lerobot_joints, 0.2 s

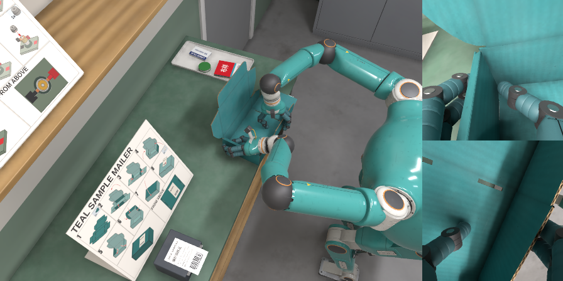R joints 123 47 -72 89 -75 102 53, 502 -61 26, -18 -4 -98, -94 -29 19, 53, tips 0 -36 145, 12 35 147, -12 35 147. L joints 137 57 -111 120 -149 74 8, 637 99 25, 87 2 -49, -13 -96 -26, 13, tips 0 15 144, 12 -18 146, -12 -12 145. Torso joints 303. Base. Camera 338 827 1199, 26 -51 -82, -91 -41 -4
{"right_j1.pos": 122.7, "right_j2.pos": 47.3, "right_j3.pos": -71.6, "right_j4.pos": 88.5, "right_j5.pos": -74.6, "right_j6.pos": 101.6, "right_j7.pos": 53.4, "right_grip.pos": 42, "right_thumb_x.pos": 0.0, "right_thumb_y.pos": -35.7, "right_thumb_z.pos": 145.3, "right_index_x.pos": 11.5, "right_index_y.pos": 35.0, "right_index_z.pos": 146.7, "right_middle_x.pos": -11.5, "right_middle_y.pos": 34.6, "right_middle_z.pos": 146.9, "left_j1.pos": 136.8, "left_j2.pos": 56.5, "left_j3.pos": -111.0, "left_j4.pos": 119.6, "left_j5.pos": -149.3, "left_j6.pos": 73.7, "left_j7.pos": 8.4, "left_grip.pos": 10, "left_thumb_x.pos": 0.0, "left_thumb_y.pos": 14.8, "left_thumb_z.pos": 144.5, "left_index_x.pos": 11.5, "left_index_y.pos": -17.8, "left_index_z.pos": 145.5, "left_middle_x.pos": -11.5, "left_middle_y.pos": -12.4, "left_middle_z.pos": 145.2, "t1.pos": 303.2, "forward.pos": 0.0, "left.pos": 0.0, "turn_left.pos": 0.0}

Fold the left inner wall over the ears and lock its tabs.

{"right_j1.pos": 121.7, "right_j2.pos": 46.5, "right_j3.pos": -72.5, "right_j4.pos": 87.0, "right_j5.pos": -74.4, "right_j6.pos": 102.1, "right_j7.pos": 52.7, "right_grip.pos": 43, "right_thumb_x.pos": 0.0, "right_thumb_y.pos": -39.3, "right_thumb_z.pos": 147.0, "right_index_x.pos": 11.5, "right_index_y.pos": 28.4, "right_index_z.pos": 146.1, "right_middle_x.pos": -11.5, "right_middle_y.pos": 35.0, "right_middle_z.pos": 146.9, "left_j1.pos": 133.2, "left_j2.pos": 58.5, "left_j3.pos": -112.4, "left_j4.pos": 121.9, "left_j5.pos": -160.8, "left_j6.pos": 72.5, "left_j7.pos": 12.2, "left_grip.pos": 0, "left_thumb_x.pos": 0.0, "left_thumb_y.pos": 15.2, "left_thumb_z.pos": 144.3, "left_index_x.pos": 11.5, "left_index_y.pos": 3.2, "left_index_z.pos": 135.5, "left_middle_x.pos": -11.5, "left_middle_y.pos": 5.6, "left_middle_z.pos": 137.2, "t1.pos": 302.4, "forward.pos": -0.1, "left.pos": 0.1, "turn_left.pos": 0.0}
